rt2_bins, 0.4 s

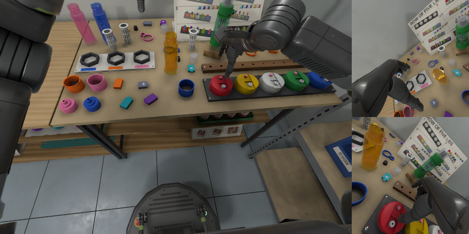R 556 -229 893, 7 0 -100, 100 0 7, 59, tips 18 -2 125, 15 101 125, 6 43 74, -10 41 66, -21 39 59. L 604 26 1077, 0 0 -100, -100 0 0, 96, tips 15 12 123, 21 -106 124, 4 -106 125, -13 -107 122, -28 -104 102. Base. Camera 159 -10 1233, 50 -7 -86, -10 -99 2

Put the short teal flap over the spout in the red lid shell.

0 128 128 128 128 128 128 66 127 127 127 128 129 127 128 128 128 128 128 128 128 128 128 128 128 128 128 128 128 0 128 128 128 128 128 128 128 128 128 128 128 128 128 128 128 128 128 128
